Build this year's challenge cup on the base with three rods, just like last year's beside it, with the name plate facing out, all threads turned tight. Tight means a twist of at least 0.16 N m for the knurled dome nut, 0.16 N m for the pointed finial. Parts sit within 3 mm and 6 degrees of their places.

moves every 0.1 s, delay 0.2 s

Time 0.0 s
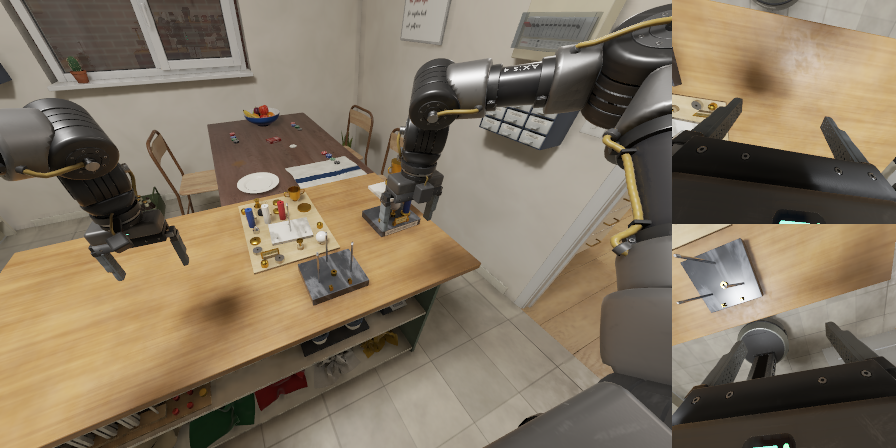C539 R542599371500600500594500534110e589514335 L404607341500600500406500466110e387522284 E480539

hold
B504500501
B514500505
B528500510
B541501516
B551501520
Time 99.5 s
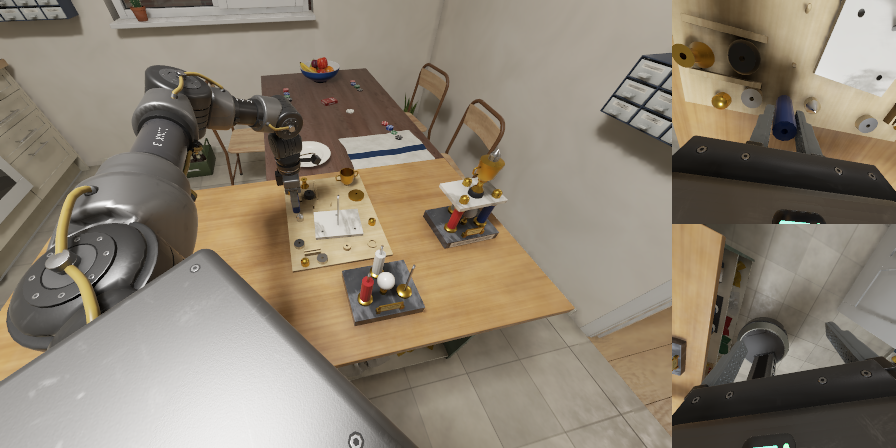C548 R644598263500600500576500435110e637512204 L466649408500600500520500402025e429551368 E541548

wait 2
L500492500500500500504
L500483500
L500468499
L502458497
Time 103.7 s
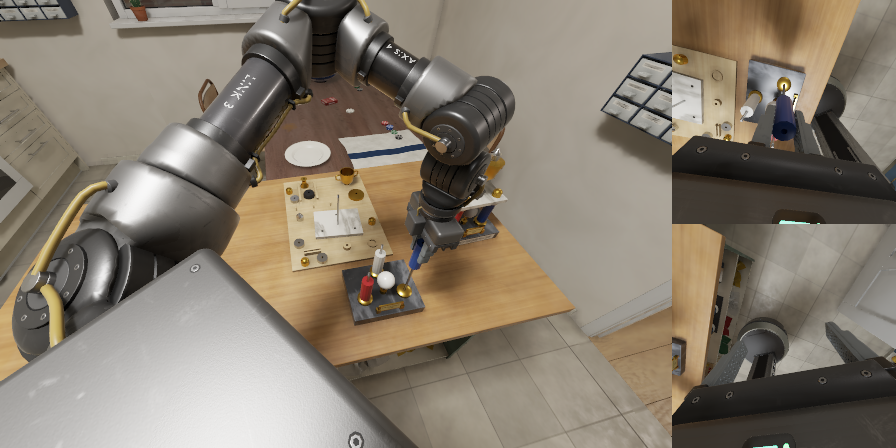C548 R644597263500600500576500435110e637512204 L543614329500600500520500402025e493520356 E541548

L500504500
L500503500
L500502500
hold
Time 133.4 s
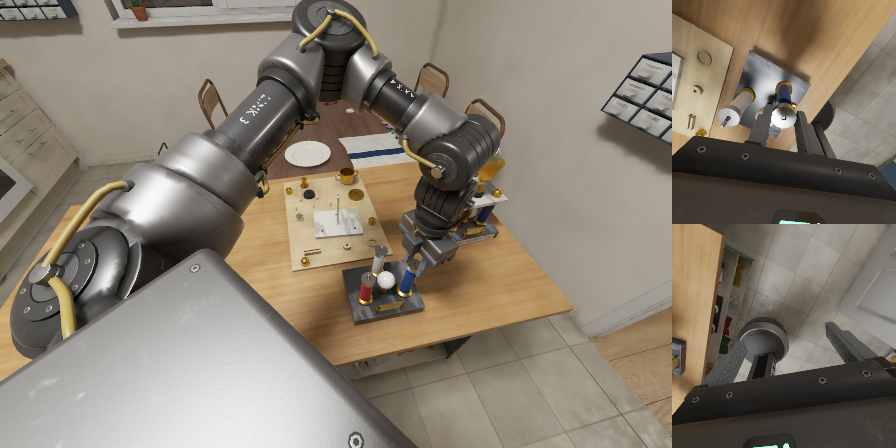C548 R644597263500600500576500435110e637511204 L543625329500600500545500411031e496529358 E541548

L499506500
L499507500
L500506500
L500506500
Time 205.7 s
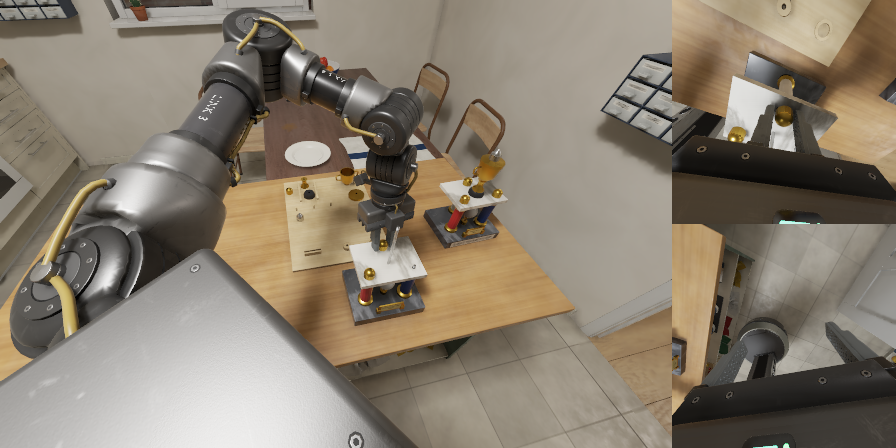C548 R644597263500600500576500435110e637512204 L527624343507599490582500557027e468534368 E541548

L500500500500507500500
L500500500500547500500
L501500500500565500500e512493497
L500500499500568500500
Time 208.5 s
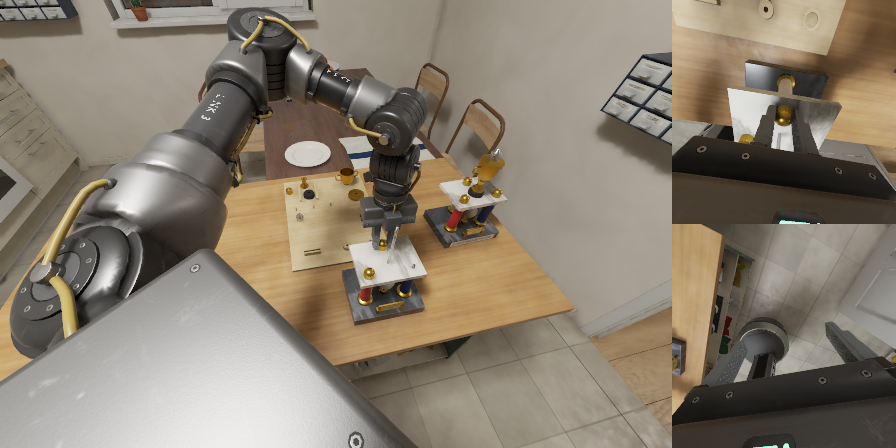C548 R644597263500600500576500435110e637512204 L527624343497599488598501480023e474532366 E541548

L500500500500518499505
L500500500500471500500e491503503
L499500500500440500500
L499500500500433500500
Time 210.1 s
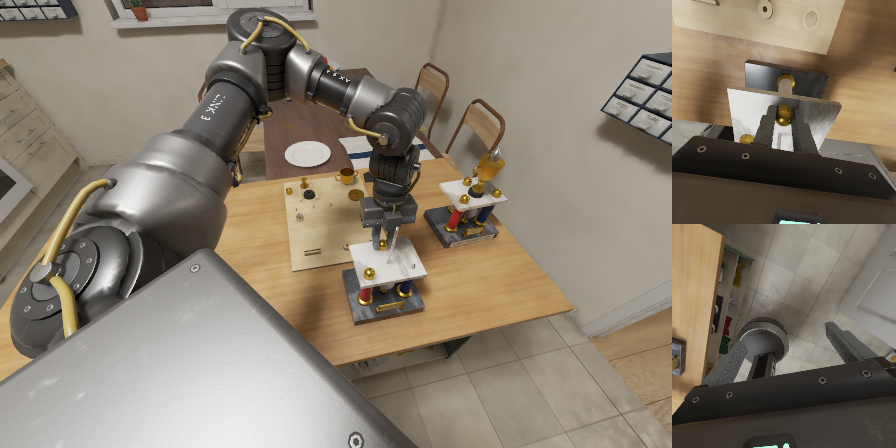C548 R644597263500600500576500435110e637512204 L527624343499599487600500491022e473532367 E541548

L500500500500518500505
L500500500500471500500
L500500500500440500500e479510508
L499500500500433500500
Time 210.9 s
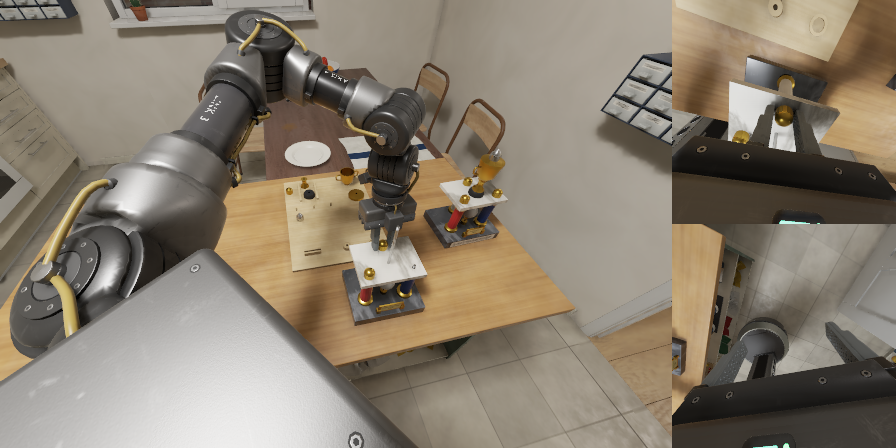C548 R644597263500600500576500435110e637512204 L527624343505599489588500548027e469534368 E541548

L500500500500483500500e497501501
L500500500500529500500
L500500499500559500500e510493497
L500500499500567500500
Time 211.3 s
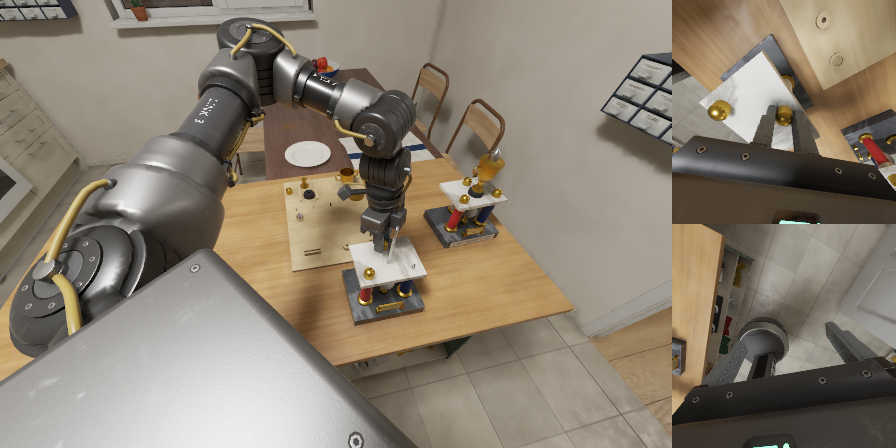C548 R644597263500600500576500435110e637512204 L527624343509599492570500572022e467535368 E541548

L500500499500568500500
L500500499500568500500e521489493
L500500499500567500500
L500500499500559500510
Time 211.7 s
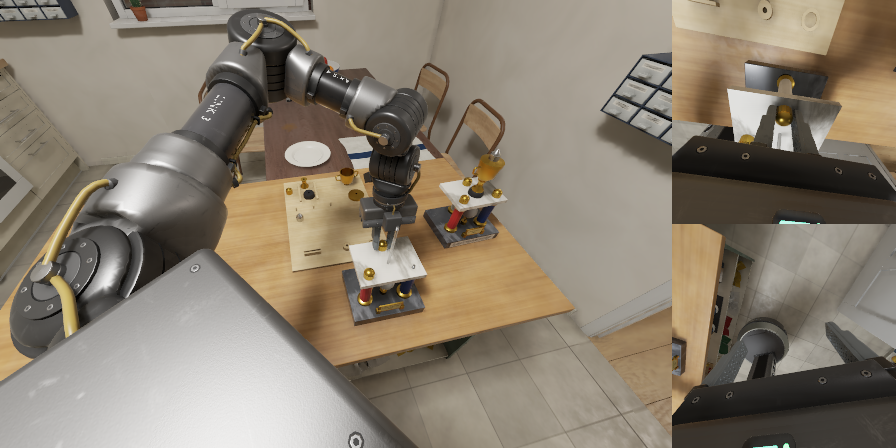C548 R644598263500600500576500435110e637512204 L527624343497599488598500480022e473532366 E541548

L500500499500518500505
L500500500500471500500e491503503
L499500501500441500500
L499500501500433500500
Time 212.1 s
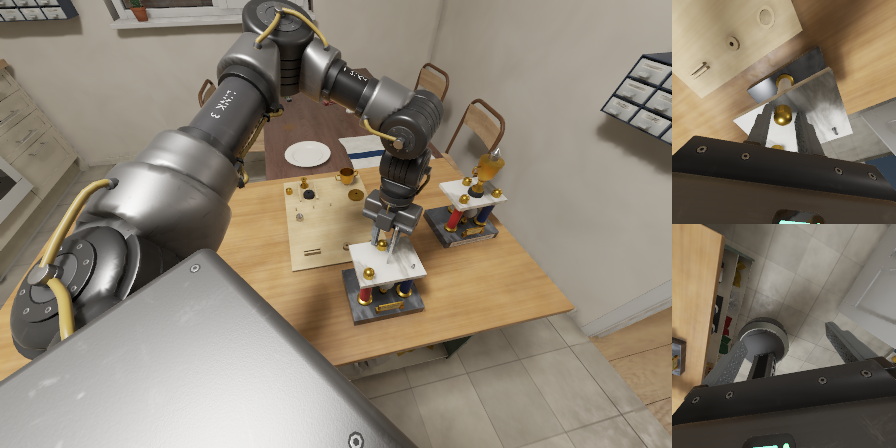C548 R644598263500600500576500435110e636512204 L527624343495599489592500461027e476530366 E541548

L499500500500433500500
L500500500500432500500e482508505
L501500500500432500500
L501500500500441500490
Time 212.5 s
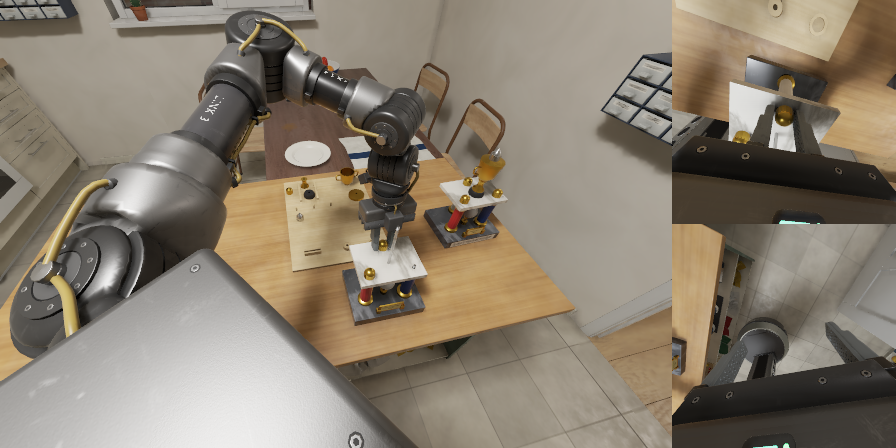C548 R644597263500600500576500435110e637512204 L527624342506599489588500547027e469534368 E541548

L500500499500483500500
L499500500500529500500e503496499
L499500500500559500500
L500500500500567500500
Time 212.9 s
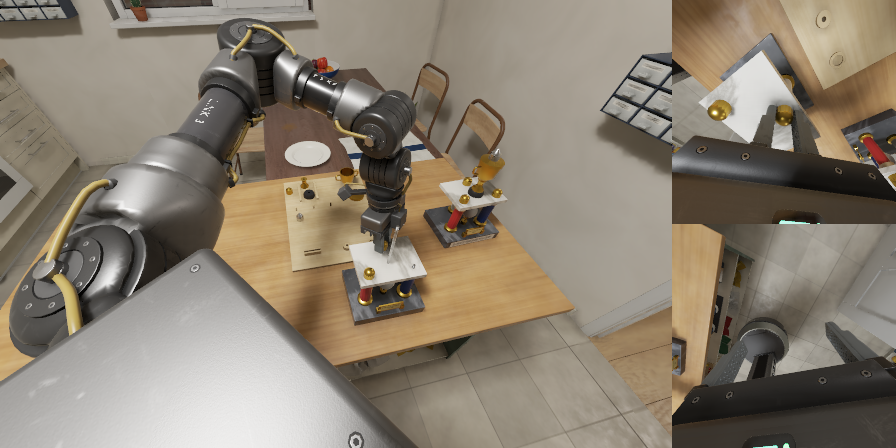C548 R644597263500600500576500435110e637512204 L527624342508599491577500564022e467535368 E541548

L500500500500567500500e519490494
L500500500500568500500
L500500500500567500500
L500500500500559500510
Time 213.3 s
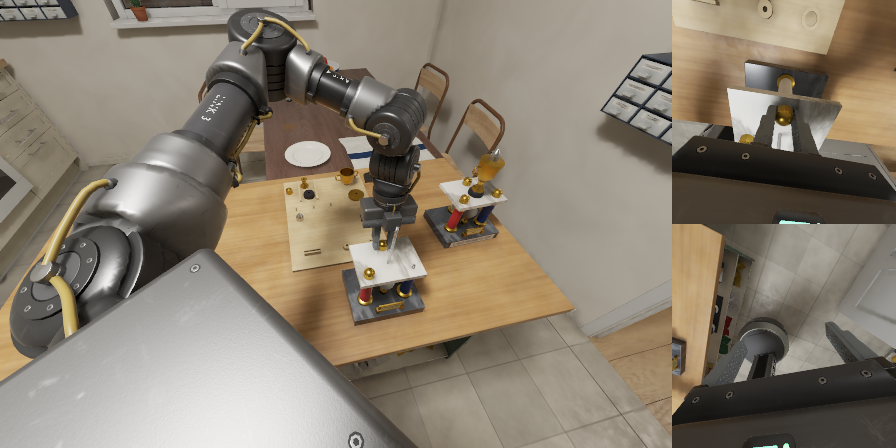C548 R644597263500600500576500435110e637512204 L527624343497599488598500480022e473531367 E541548

L500500500500518500505
L500500500500471500500e491503503
L499500500500441500500
L499500501500433500500
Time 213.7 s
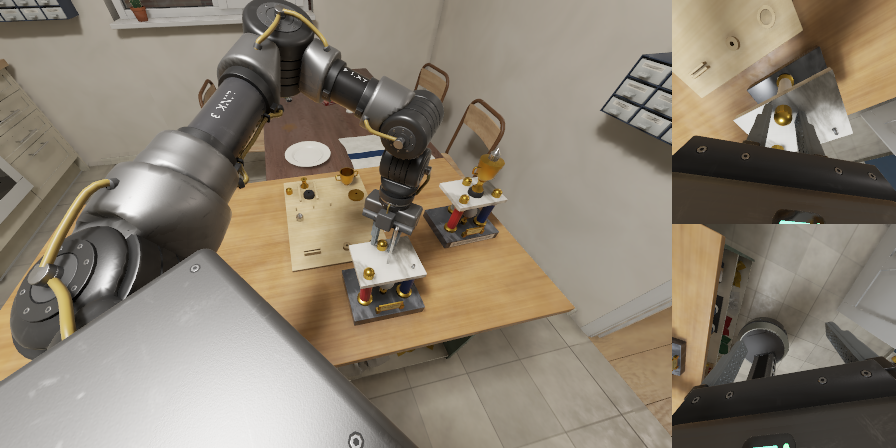C548 R644598263500600500576500435110e636512204 L527624343495599488592501461032e476531366 E541548

L500500500500433500500
L500500500500432500500e482509505
L501500500500432500500
L500500500500437500500
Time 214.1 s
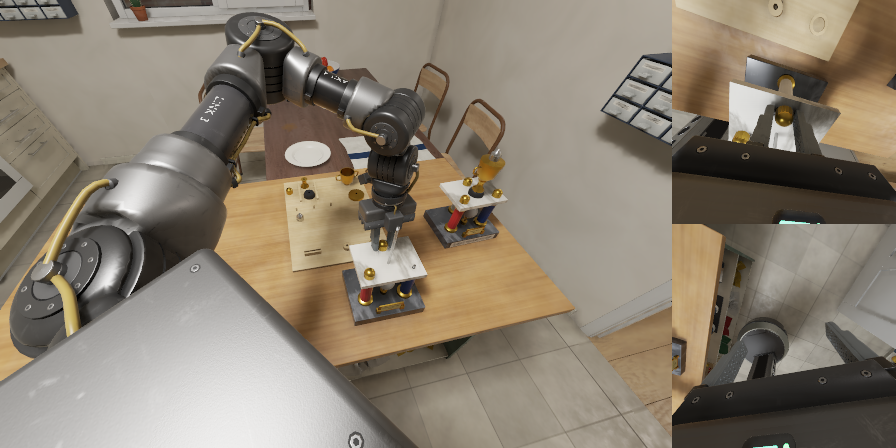C548 R644597263500600500576500435110e637512204 L527624342506599489588500547027e469535368 E541548

L500500499500457500500e496500501
hold
hold
L500500500
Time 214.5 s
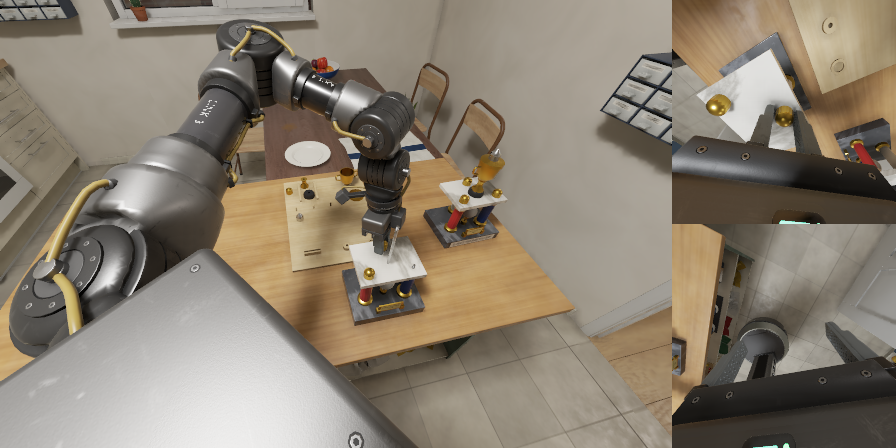C548 R644597263500600500576500435110e637512204 L527624342511599494545500589027e466535369 E541548

hold
L499500500500513500489
L499500500500537500500
L500500500500557500500
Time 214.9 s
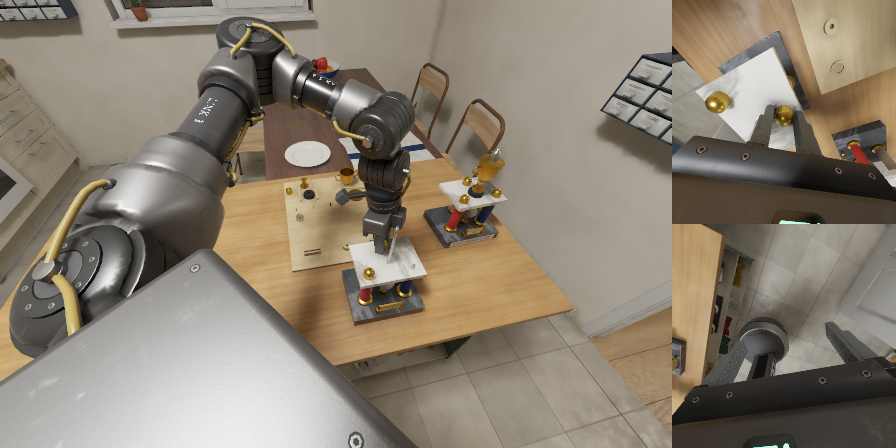C548 R644597263500600500576500435110e637512204 L527624343510599493555500584027e466535369 E541548

L500500500500566500500e513492496
L500500499500568500500
L500500499500567500500
L500500499500568500500
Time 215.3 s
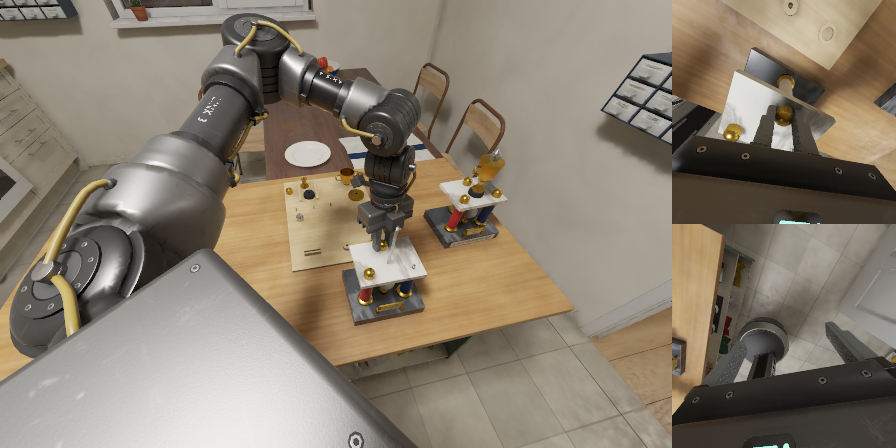C548 R644597263500600500576500435110e637512204 L527624343503599488597500524023e470533367 E541548

L500500499500568500500e523489492
L500500499500541500510
L500500499500493500505
L500500499500453499500e483507506
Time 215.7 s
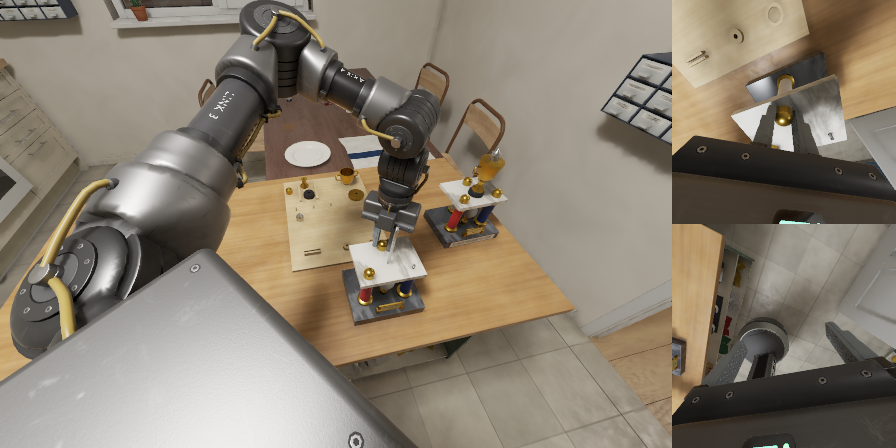C548 R644597263500600500576500435110e636512204 L527624343493599489585501447023e478530365 E541548

L499500500500436500500
L499500501500433500500
L500500501500432500500
L500500500500432500500e484507504
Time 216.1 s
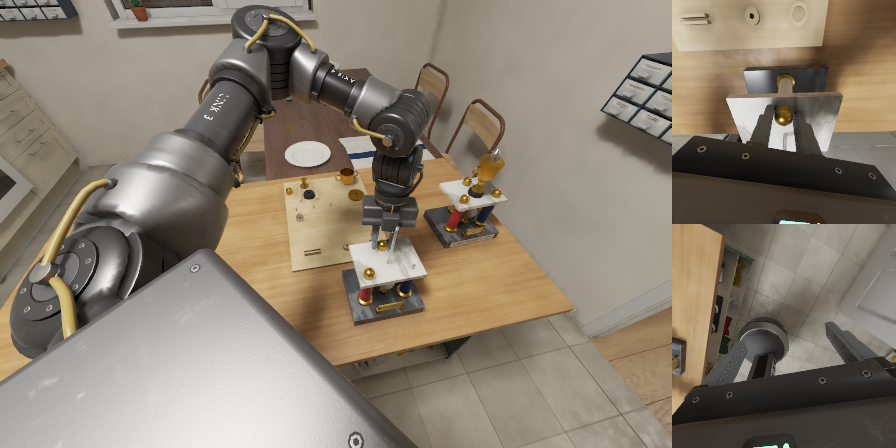C548 R644597263500600500576500435110e637512204 L527624342502599488599500515028e471533367 E541548

L500499500500433500500
L500499499500460500489
L500500499500506500500
L500501500500547501500e508495498
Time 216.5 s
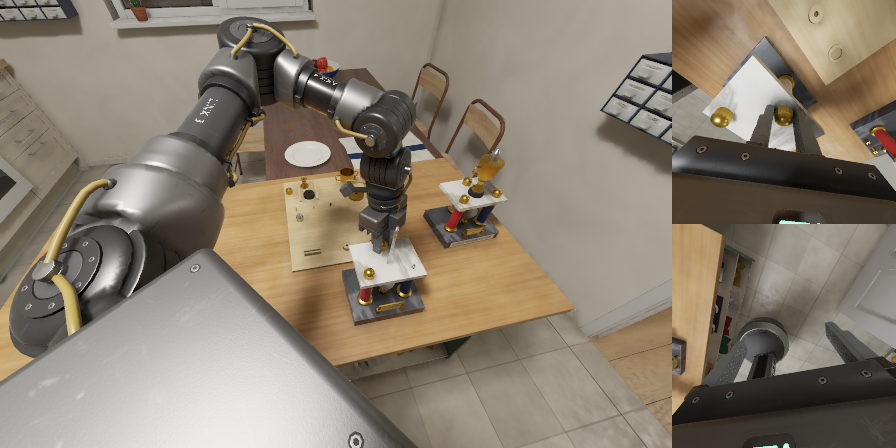C548 R644598263500600500576500435110e637512204 L527624343510599493557500582028e466536369 E541548

L500501500500565501500
L500501500500568500500
L500501500500568500500e520491494
L500501500500568500500
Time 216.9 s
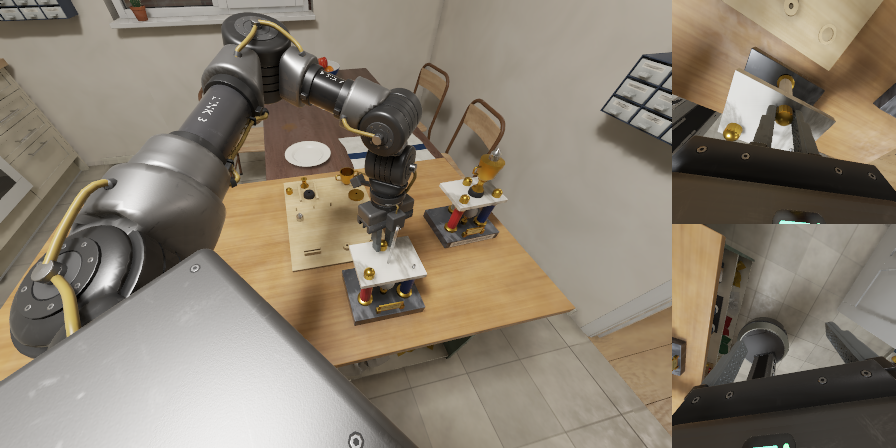C548 R644597263500600500576500435110e637512204 L527623343503599488597500524023e470534368 E541548

L500501500500567500500
L500501500500541500510
L500501500500493500504e499500500
L500501500500453500500
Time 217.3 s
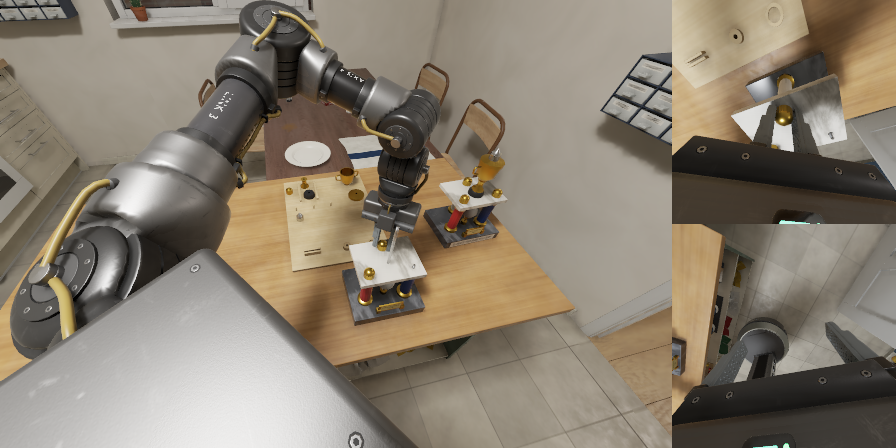C548 R644597263500600500576500435110e637512204 L527624343493599490585500447023e478530365 E541548

L499500500500435500500
L499499500500433500500e478510507
L500499500500432500500
L501500500500433500500
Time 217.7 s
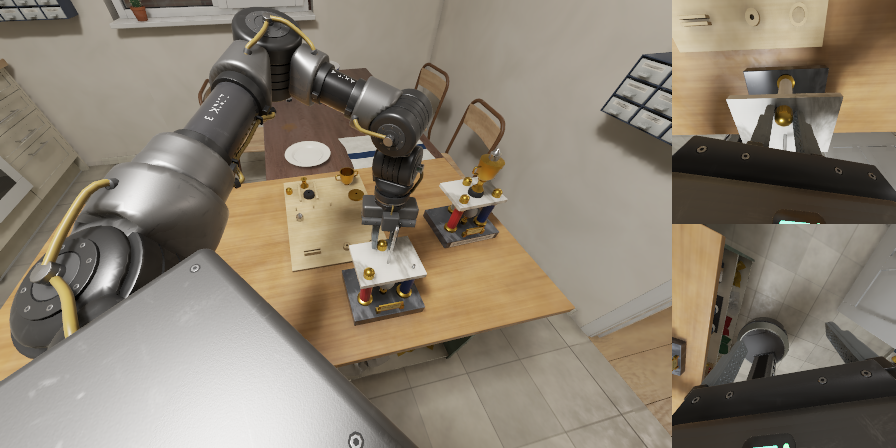C548 R644597263500600500576500435110e637511204 L527624342503599488596500527027e471533367 E541548

L500500500500433500500e489505503
L500500500500459500490
L500500499500506500500
L500500499500547500500
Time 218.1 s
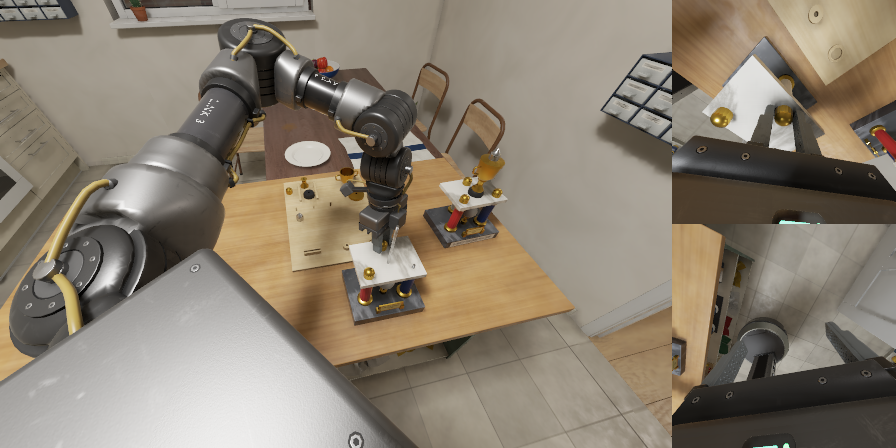C548 R644598263500600500576500435110e637512204 L527624343510599493558500582027e467536369 E541548

L500500500500565500500e510492497
L500500500500568500500
L500500500500568500500
L500500500500568500500
